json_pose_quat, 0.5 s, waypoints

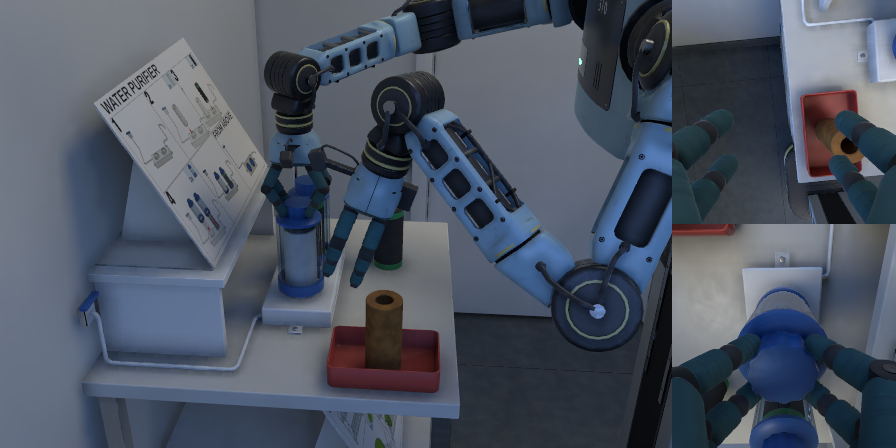R 550 -70 980, 0 0 -100, 100 -1 0, 28, tips 19 -23 130, 19 22 130, -19 20 130, -19 -22 130. L 439 193 1036, 31 -4 -95, -11 -99 0, 70, tips 19 43 131, 19 -43 131, -19 -43 131, -19 43 131. Base. Camera 368 1013 1496, 10 -89 -45, -99 -10 -1
{"right": {"position": [0.550, -0.070, 0.980], "rotation": [0.001, 0.709, 0.705, 0.001], "gripper": 0.028, "thumb": [0.019, -0.023, 0.130], "index": [0.019, 0.022, 0.130], "middle": [-0.019, 0.020, 0.130], "ring": [-0.019, -0.022, 0.130]}, "left": {"position": [0.439, 0.193, 1.036], "rotation": [0.011, 0.986, -0.055, 0.159], "gripper": 0.070, "thumb": [0.019, 0.043, 0.131], "index": [0.019, -0.043, 0.131], "middle": [-0.019, -0.043, 0.131], "ring": [-0.019, 0.043, 0.131]}, "base": [0.000, 0.000, 0.000]}

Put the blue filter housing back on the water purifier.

{"right": {"position": [0.551, -0.070, 0.980], "rotation": [-0.001, 0.991, 0.135, 0.002], "gripper": 0.013, "thumb": [0.018, -0.004, 0.123], "index": [0.021, -0.010, 0.114], "middle": [-0.017, -0.008, 0.116], "ring": [-0.017, 0.009, 0.114]}, "left": {"position": [0.440, 0.193, 1.036], "middle": [-0.019, -0.044, 0.131], "ring": [-0.019, 0.044, 0.131]}}
